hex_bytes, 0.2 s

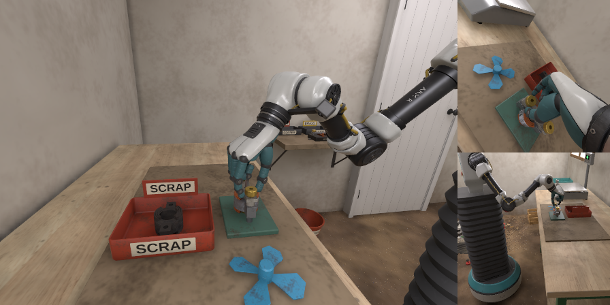R 49 205 381, 0 100 1, -83 1 -56, 18, tips 15 24 124, 15 70 125, 6 43 74, -10 41 66, -21 39 60. Base. Camera 307, 1 31 95, 100 -2 0

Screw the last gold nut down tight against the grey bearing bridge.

7FF7FB7F57E58077AED0B800800800800800800800800800800800800800800800800800800
